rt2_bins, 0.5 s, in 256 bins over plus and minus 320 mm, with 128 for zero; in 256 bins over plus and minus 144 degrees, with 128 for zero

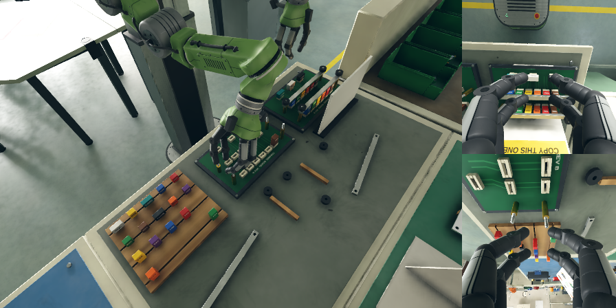R 536 -287 973, 0 -52 -85, 100 0 1, 26, tips 19 -21 147, 18 21 146, -18 20 146, -18 -21 147. L 408 149 1013, 0 0 -100, 0 100 0, 32, tips 18 24 147, 18 -24 147, -18 -24 147, -18 24 147. Base. Camera 799 -498 1492, -43 37 -82, 72 69 -7

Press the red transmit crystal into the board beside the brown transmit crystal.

0 124 77 123 128 128 128 203 128 128 128 128 128 128 128 128 128 128 128 128 128 128 128 128 128 128 192 128 128 128 128 128 128 128 128 128 128 128 128 128 128 128
